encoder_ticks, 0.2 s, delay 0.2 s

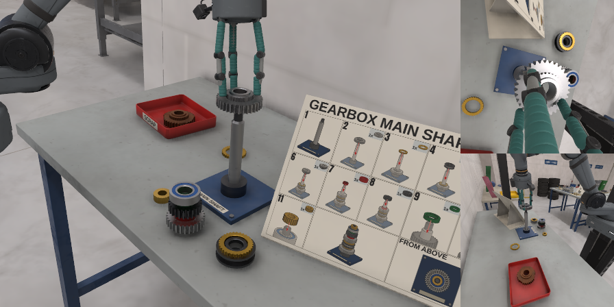R joints 19 6 31 73 -46 93 -17, 538 -307 256, -15 -26 -95, -50 -81 30, 66. Torso joints 816. Camera -102 -951 614, 61 62 -49, 73 -68 5
2267,2119,2404,2878,1528,3105,1850,66,816

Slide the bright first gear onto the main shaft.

2260,2128,2411,2934,1549,3026,1902,57,817
